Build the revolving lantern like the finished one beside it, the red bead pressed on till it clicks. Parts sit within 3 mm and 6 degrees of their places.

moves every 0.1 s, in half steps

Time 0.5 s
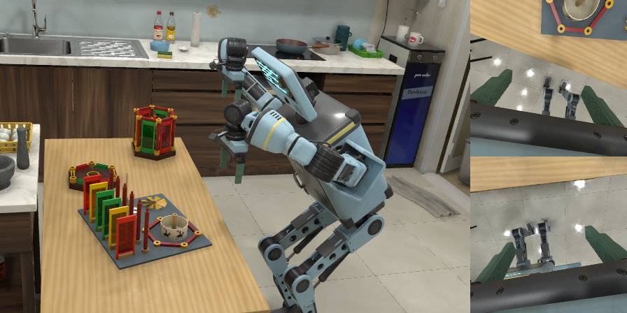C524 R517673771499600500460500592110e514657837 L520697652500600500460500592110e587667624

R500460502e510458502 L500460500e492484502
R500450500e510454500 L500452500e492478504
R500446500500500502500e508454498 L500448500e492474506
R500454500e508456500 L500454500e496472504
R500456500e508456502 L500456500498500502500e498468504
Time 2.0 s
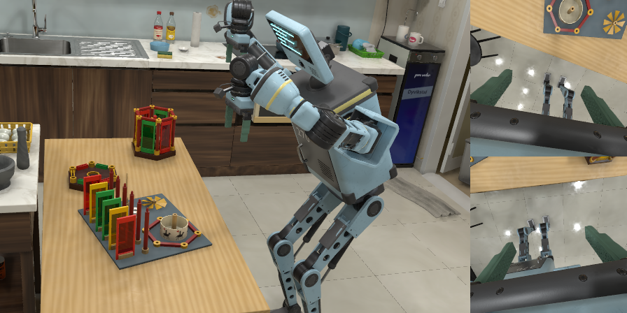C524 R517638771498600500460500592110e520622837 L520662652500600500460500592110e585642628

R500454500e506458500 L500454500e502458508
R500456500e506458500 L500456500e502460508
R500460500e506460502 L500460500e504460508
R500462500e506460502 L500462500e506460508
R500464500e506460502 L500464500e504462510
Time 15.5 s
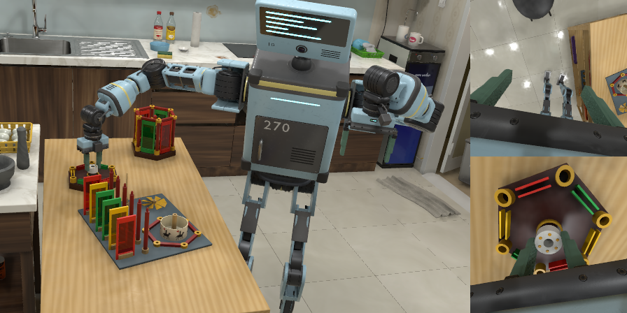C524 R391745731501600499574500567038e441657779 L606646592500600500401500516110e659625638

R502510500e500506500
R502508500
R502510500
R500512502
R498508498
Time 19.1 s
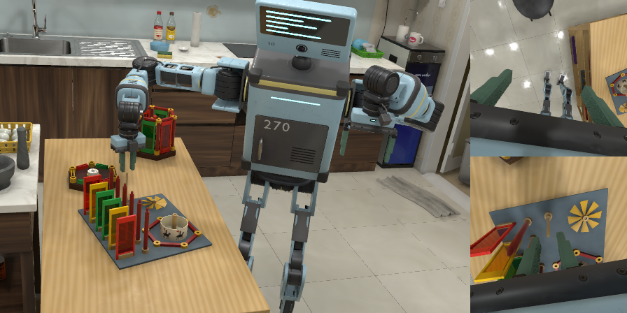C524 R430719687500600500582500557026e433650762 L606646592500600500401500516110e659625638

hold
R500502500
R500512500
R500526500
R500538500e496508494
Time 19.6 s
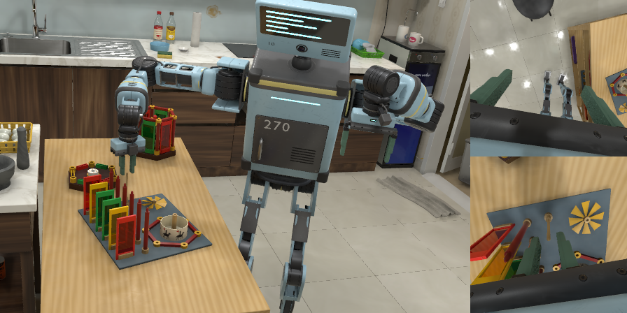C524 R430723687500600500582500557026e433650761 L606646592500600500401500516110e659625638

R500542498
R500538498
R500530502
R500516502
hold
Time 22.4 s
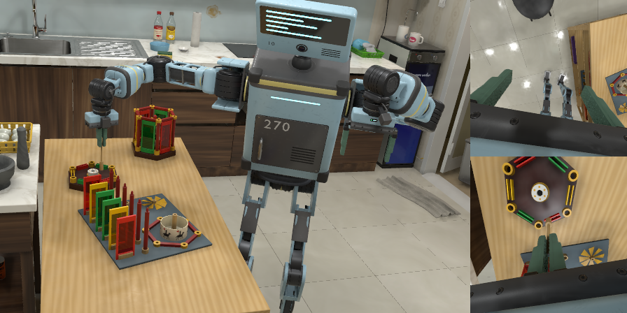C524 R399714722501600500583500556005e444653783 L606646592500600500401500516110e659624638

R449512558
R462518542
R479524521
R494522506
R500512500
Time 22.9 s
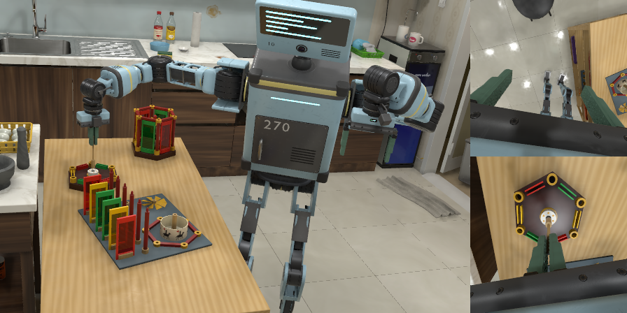C524 R391718732501600500582499557005e445653784 L606646592500600500401500516110e659625638

hold
hold
R500502500
R500506498
R500510498
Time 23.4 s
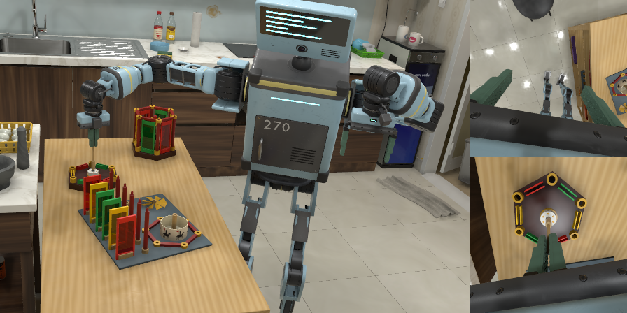C524 R391720732501600500582499557005e445653784 L606646592500600500401500516110e659625638

R500508498
R500506500e502508502
R500508500
R500510500
R500512500
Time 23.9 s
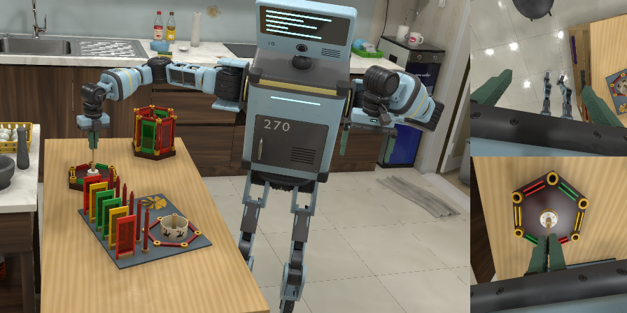C524 R391722731501600500582500557005e445654784 L606646592500600500401500516110e659624638

R500512500
R500512500
R500510500
R500510500
R500510500
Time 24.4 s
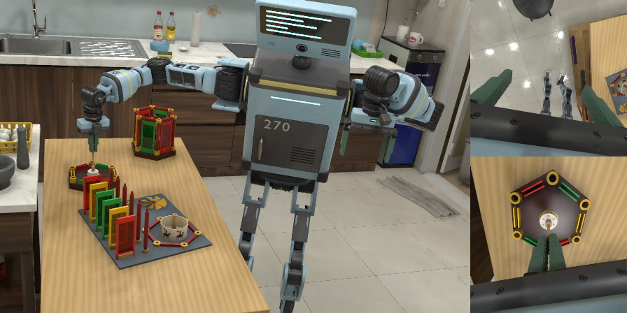C524 R391725731501600500582499557005e444654783 L606646592500600500401500516110e659624638

R500508500
hold
hold
R500500500500500500517
hold
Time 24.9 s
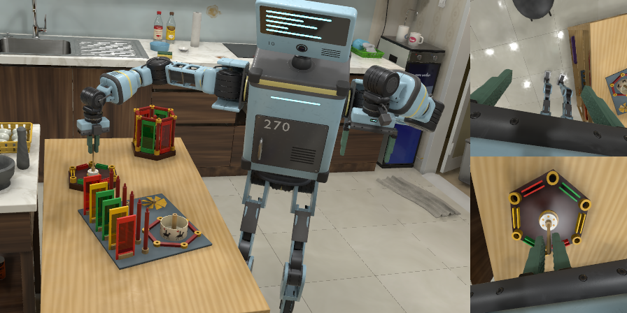C524 R391726732501600500582499557020e444654783 L606646592500600500401500516110e659624638

hold
hold
hold
R500488498
R500472498
R500458500e504500506
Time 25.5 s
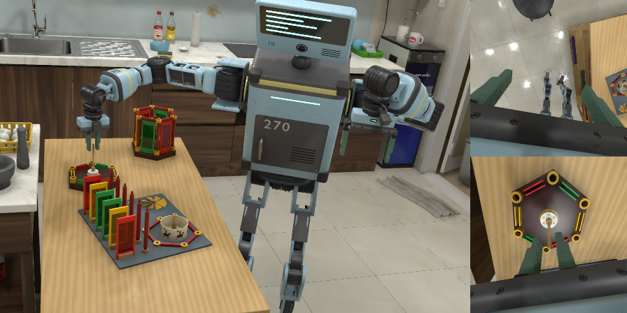C524 R391722731501600500582500557022e444654784 L606646592500600500401500516110e659624638

R500446502
R510448492
R523458479
R540472460
R559482443500500500514e496500494
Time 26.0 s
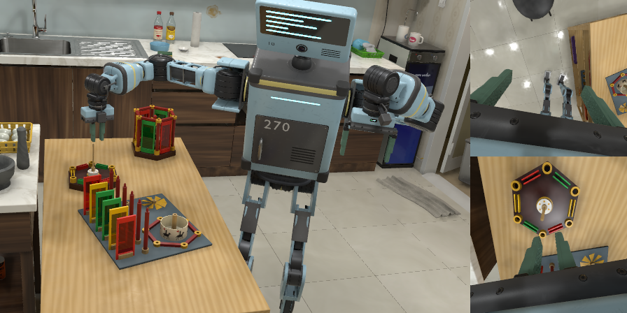C524 R397711725500600500583500556022e445652785 L606646592500600500401500516110e659624638

R571490431e494504490
R575496428e487504481
R575502428
R573504429
R573508429
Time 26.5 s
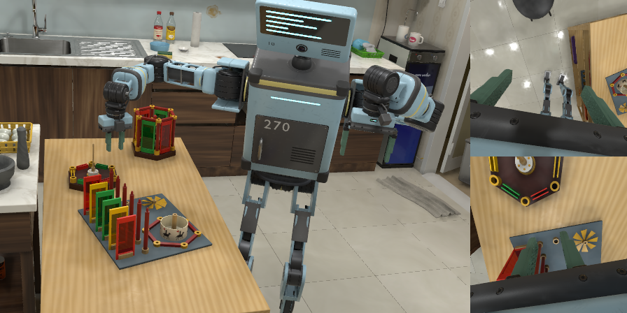C524 R417711706500600500583500556036e441651779 L606646592500600500401500516110e659624638

R573510429e474498453
R575512428e474502449
R573510429e473500441
R573514431
R573514429
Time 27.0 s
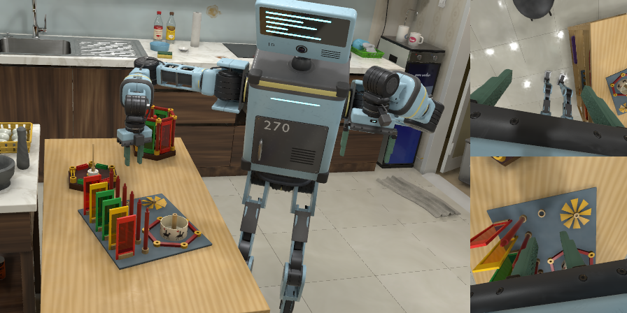C524 R435713688500600500583500556036e434651764 L606647592500600501401500516110e659625638

R573516429
R573518431
R573520431
R573520429
R571524429e495492398
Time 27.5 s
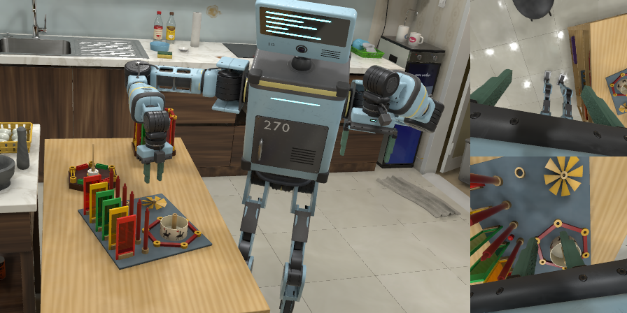C524 R457719667500600500583500556036e429649739 L606646592500600500401500516110e659625638

R571526431
R569528431
R569536435
R559536443
R544540458
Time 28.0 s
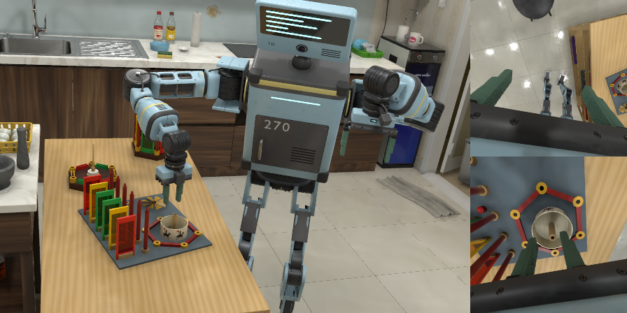C524 R474728649499600500583500556036e433650711 L606646592500600500401500516110e659625638

R527536475
R512530489e509504478
R502518498
R498506500
R498502502
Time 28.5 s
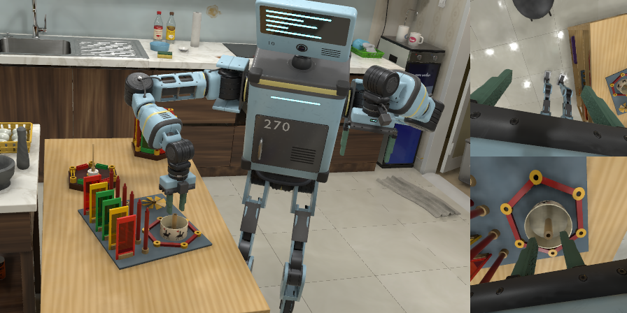C524 R476733647500600500583501556036e435651705 L606646592500600500401500516110e659624638

hold
hold
R500508500
R498518500
R498528502
R500534500
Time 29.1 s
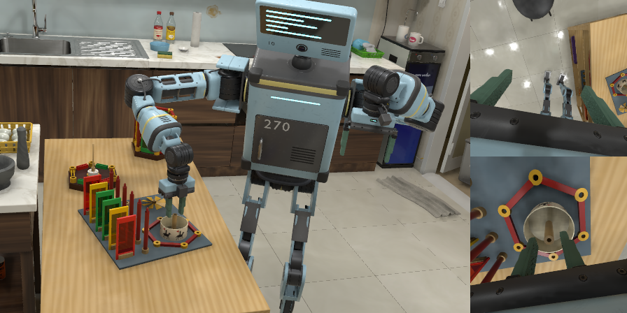C524 R476738647500600500583500556036e435653705 L606646592500600500401500516110e659624638

R500534500
R500526500
R500514500
hold
hold
R500500500500500500472
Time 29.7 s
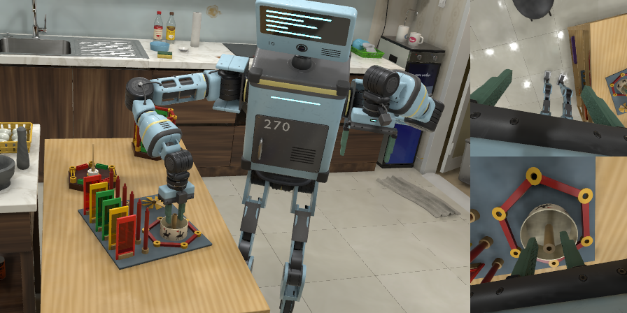C524 R476743647500600500582501557036e436655703 L606646592500600500401500516110e659624638

hold
hold
hold
hold
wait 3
R500486500
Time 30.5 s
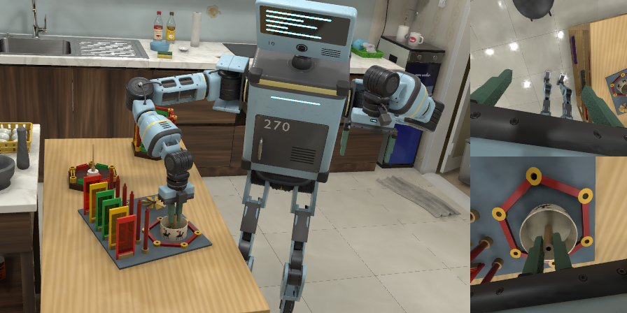C524 R476743647500600500582501557015e436655703 L606646592500600500401500516110e659624638

R498470502
R485452515
R471440529
R454436544
R443440557
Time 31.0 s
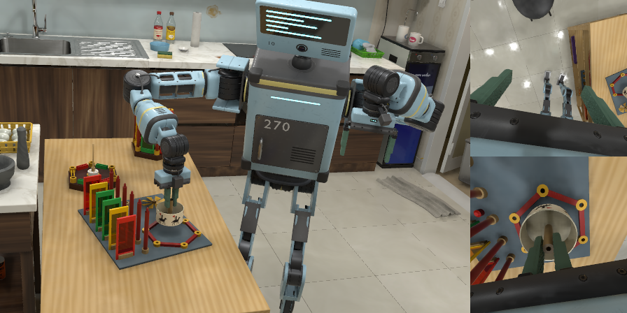C524 R470729653500600499582501557015e432650715 L606646592500600500401500516110e659624638

R435446563
R433450565
R431456567
R431458567
R431462567
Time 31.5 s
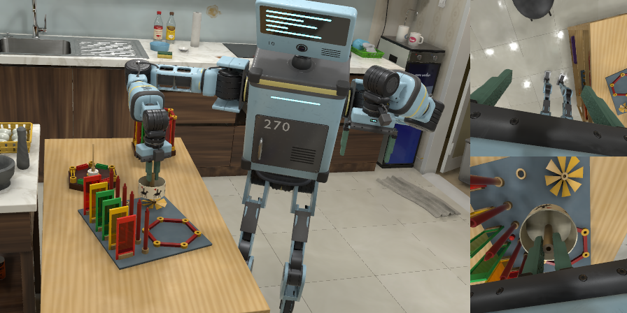C524 R452716671500600500583500556015e429648743 L606646592500600500401500516110e659624638

R429464567e514510593
R429464569e518518589
R429466569
R427466567
R427474571
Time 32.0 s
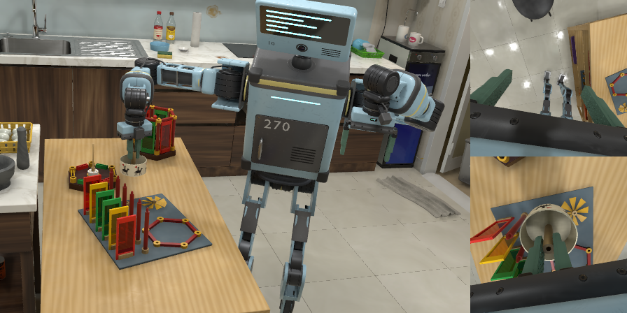C524 R433707690500600500582500557015e435651767 L606646592500600500401500516110e659624638

R427472569
R427472569e526508551
R425474572e524510541
R425476572e522506535
R425480572e519500531
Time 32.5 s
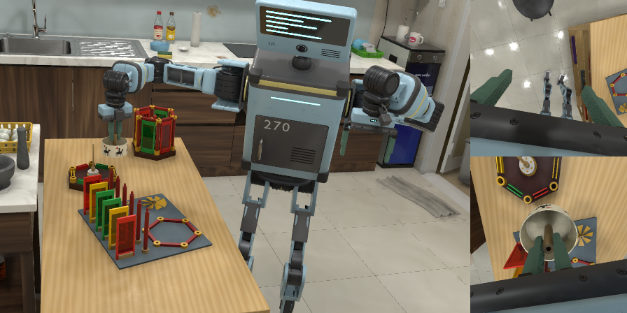C524 R415700708500600500583500556015e442653780 L606646592500600500401500516110e659625638

R427484571e515500523
R425488572e511502516
R427494569
R439504559
R454514544
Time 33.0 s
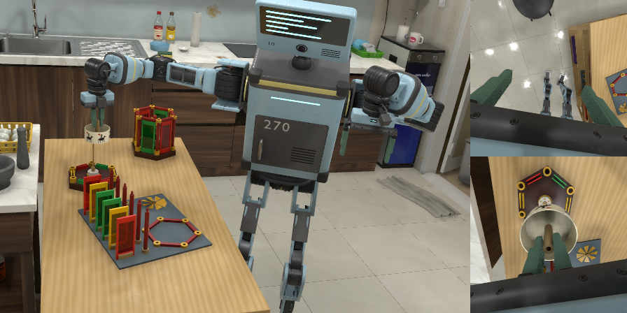C524 R395697727501600500583499556015e445653784 L606646592500600500401500516110e659625638

R475522523
R492524508
R500516500500498500500
hold
hold
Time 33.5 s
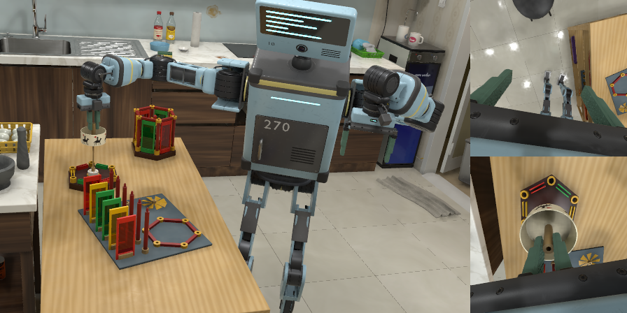C524 R391702732501600500582499557015e445653785 L606646592500600500401500516110e659625638

hold
R500502500
R500506500e500506500
R498510500502500502500e500510498
R498510500e500502500
R500508498500500500500e500500500
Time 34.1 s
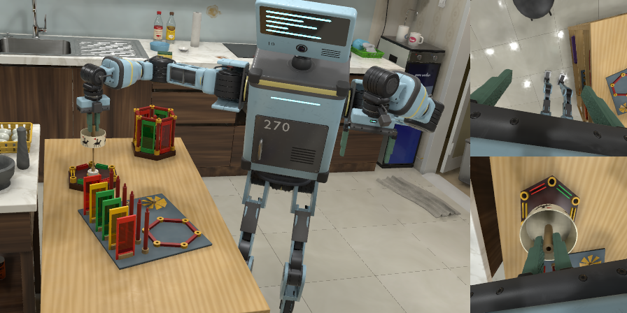C524 R391704732500600501582500557015e445654785 L606646592500600500401500516110e659625638

R500506498e500502500
R500510500
R500510500
R500510500
R500508502
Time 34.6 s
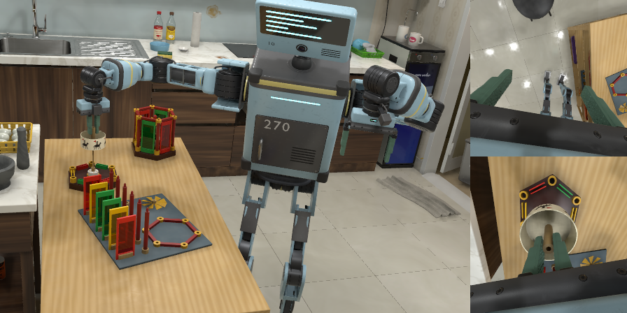C524 R391707732500600500582500557015e445654785 L606646592500600500401500516110e659624638

hold
R500500500
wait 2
R500512500
R500524500
R500534500
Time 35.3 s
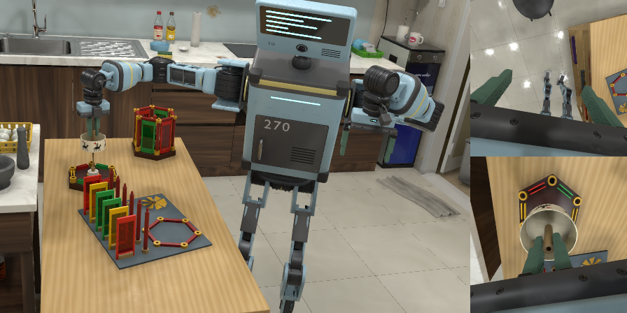C524 R391709732500600500582500557015e445654785 L606646592500600500401500516110e659624638

R500542500
R500544500e500512498
R500544500e500514498
R500544500e500510498
R500544500e498506496
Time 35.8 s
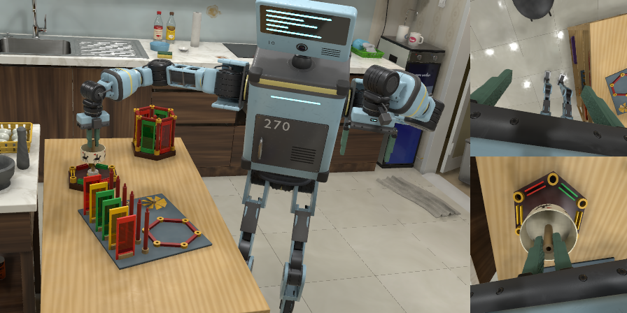C524 R391720731500600500582500557015e445657784 L606646592500600500401500516110e659624638

R500540500e500512496
R500530500
R500524502
R500516500
hold
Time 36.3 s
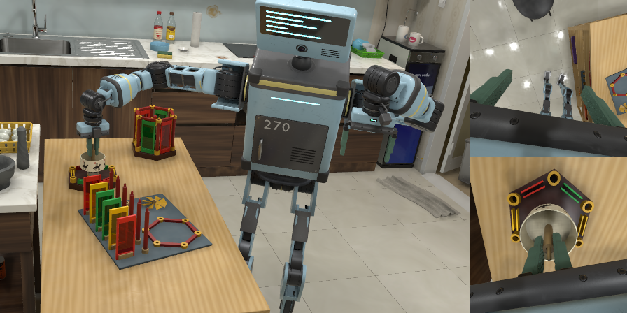C524 R391729731500600500582500557015e445658783 L606646592500600500401500516110e659624638

hold
hold
R500500500500500500515
hold
hold
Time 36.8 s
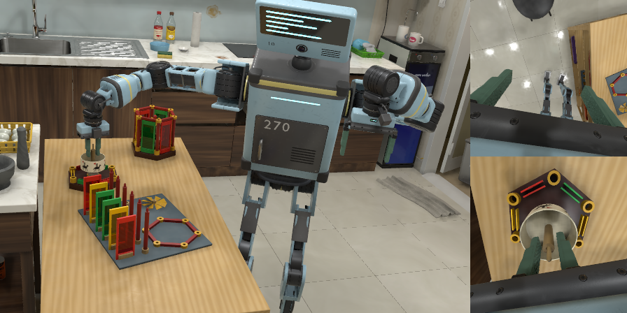C524 R391730731500600500582500557026e445658783 L606646592500600500401500516110e659625638

hold
R500498500
R500484500
R500468500
R502446500
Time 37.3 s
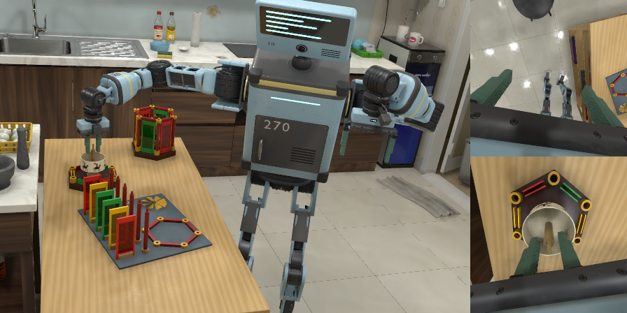C524 R391725731500600500582500557030e445657783 L606646592500600500401500516110e659625638

R502432500e504490508
R508442498e506494510
R518462489e502496504
R543486474e504498506
R570506461500500500503e508506510
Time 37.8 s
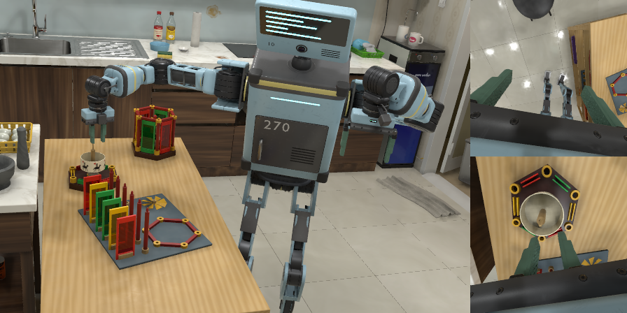C524 R396714729500600500582500557030e446656786 L606647592500600500401500516110e659625638

R588520452e508508510
R592528448e502504502
R590534448e496502494
R588538450500500498500e491504488
R590540450e487506481
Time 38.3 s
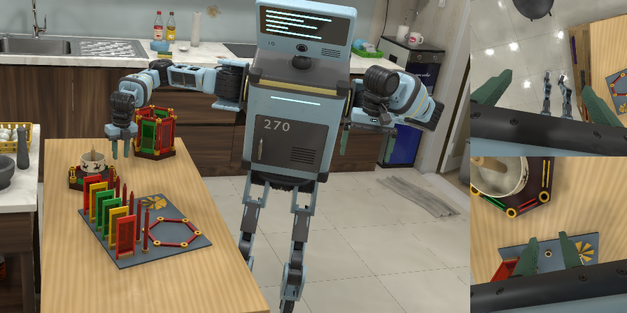C524 R422723714500600501582500557033e446657786 L606646592500600500401500516110e659624638

R588542450e481502473
R586544450e476502467
R586548452e472502457
R582554452
R578558454e456476422
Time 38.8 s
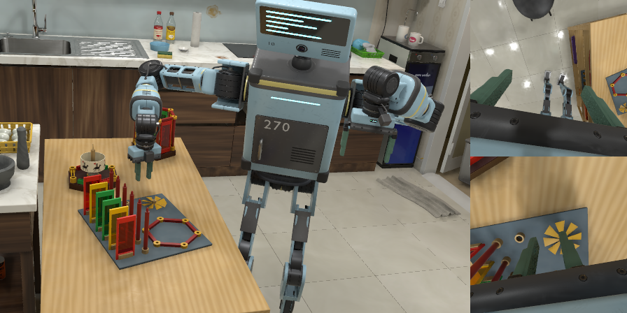C524 R445736700500600500582500557033e439657774 L606646592500600500401500516110e659625638

R566560463e460468412
R555562471e464474410
R531552485e477486431
R512536491e488492459
R502520500
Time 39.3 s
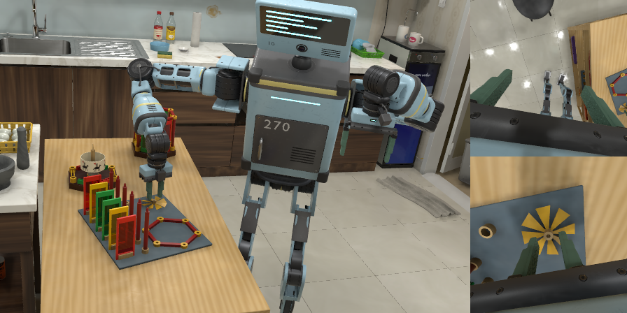C524 R454749694500600500582500557033e431651754 L606646592500600500401500516110e659624638

R500506500
hold
hold
R500508500
R500516500
R500518500
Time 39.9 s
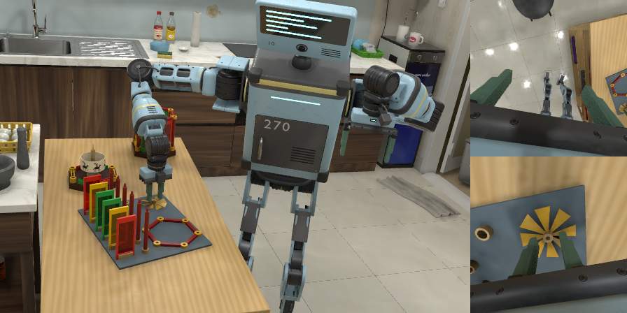C524 R455751694500600500582500557033e431651752 L606646592500600500401500516110e659624638

R500514498
R500508498
R500504500
hold
R500500500500500500475
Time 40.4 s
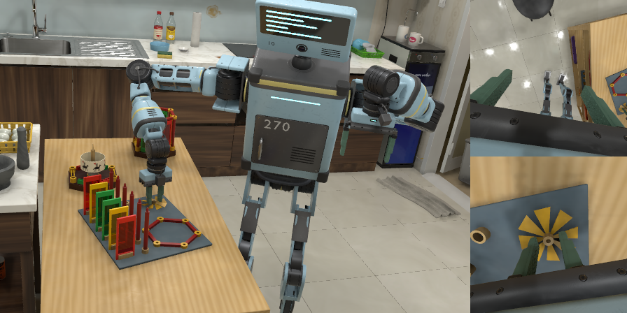C524 R455753694500600500582500557033e430652750 L606646592500600500401500516110e659624638

hold
hold
hold
hold
hold
R500488500
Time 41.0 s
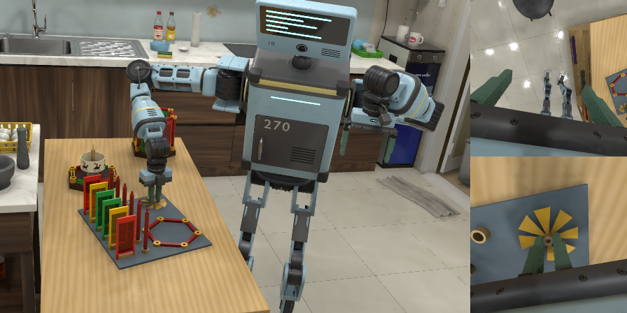C524 R455753694500600500582500557015e430652750 L606646592500600500401500516110e659624638

R498474502
R494458504
R486448509e510488546 Le500498500
R465440520
R445438531
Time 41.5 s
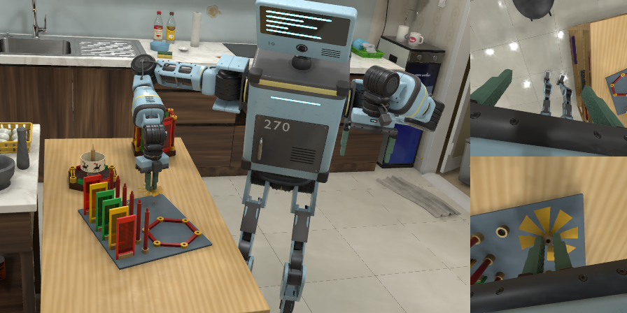C524 R449740698500600500582500557015e433649761 L606646592500600500401500516110e659624638

R434440537
R428444541
R426448544
R424450544e530494553
R422452544e528498547
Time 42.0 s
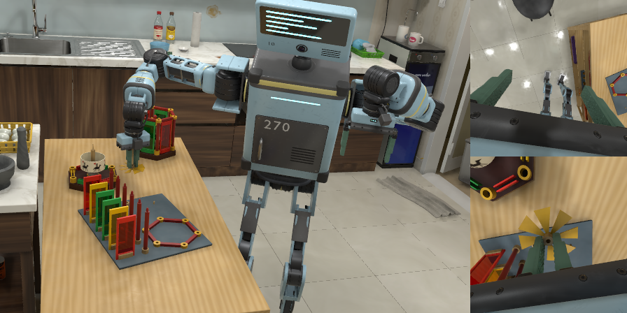C524 R429725709500600500582500557015e441646780 L606646592500600500401500516110e659624638

R422456544e524498537
R420458546e517494525
R420460546e513494517
R418462546e509496512
R418466546e504498506
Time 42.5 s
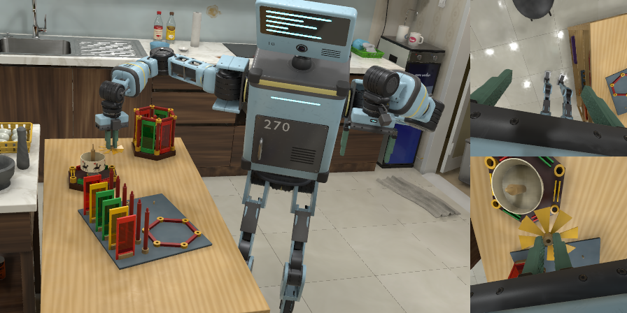C524 R408714722501600500582500557015e446645786 L606646592500600500401500516110e659624638

R420470546e500498500
R424478544e496498494
R438490535e494500490
R455502524e494502490
R477514513
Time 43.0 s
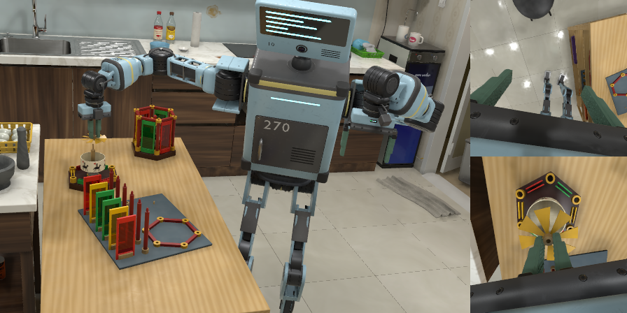C524 R391710731501600500582499557015e445645785 L606646592500600500401500516110e659625638

R492518504 L500498500
R500512500
hold
hold
hold
R500504500
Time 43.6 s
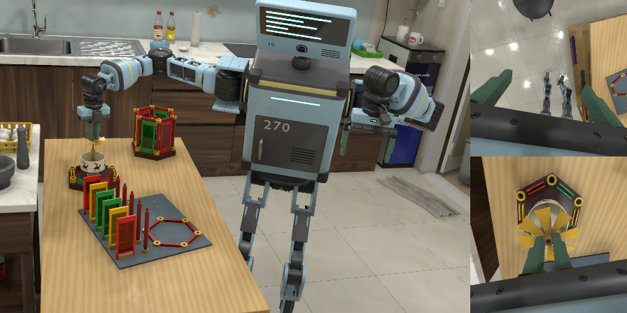C524 R391713732500600500582500557015e445645784 L606646592500600500401500516110e659624638

R500508498
R500508498498500500500
R500506498
R500506500
R500510500
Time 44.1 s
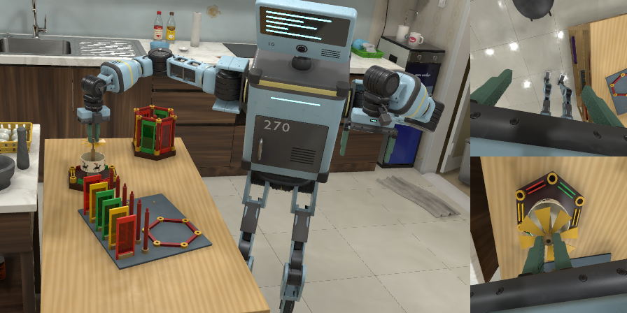C524 R391714731500600499582500557015e445646784 L606646592500600500401500516110e659624638

R500512500
R500512500
R500510500
R500510500
R500512500
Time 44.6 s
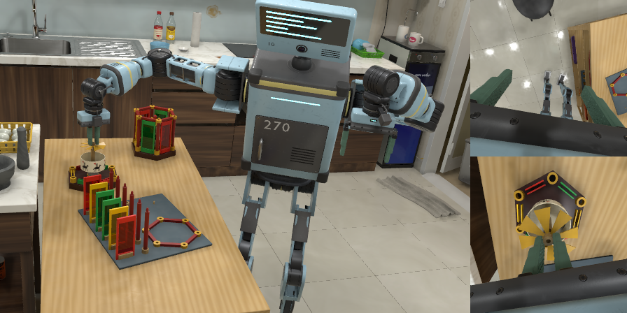C524 R391718731500600499582500557015e444646784 L606646592500600500401500516110e659624638

R500512500
R500510500
R500510500
R500510500
R500508500
